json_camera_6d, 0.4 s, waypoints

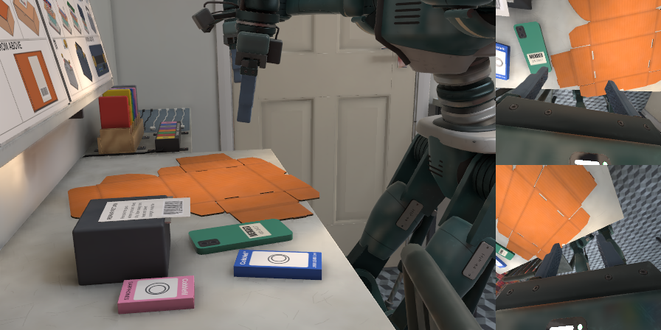R -13 -201 1174, 8 99 9, 21 -10 97, 61. L -3 -95 832, -12 94 31, 4 -31 95, 100. Base. Camera 302, -3 -97 -26
{"right": {"position": [-0.013, -0.201, 1.174], "rotation": [-0.974, 0.056, 0.221, 0.214, -0.104, 0.971], "gripper": 0.061}, "left": {"position": [-0.003, -0.095, 0.832], "rotation": [-0.992, -0.126, 0.002, 0.041, -0.311, 0.949], "gripper": 0.100}, "base": [0.000, 0.000, 0.000]}

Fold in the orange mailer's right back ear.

{"right": {"position": [-0.033, -0.184, 1.192], "rotation": [-0.874, 0.081, 0.479, 0.480, -0.007, 0.877], "gripper": 0.007}, "left": {"position": [-0.001, -0.075, 0.880], "rotation": [-0.957, -0.265, 0.114, 0.202, -0.332, 0.921], "gripper": 0.100}, "base": [0.000, 0.000, 0.000]}
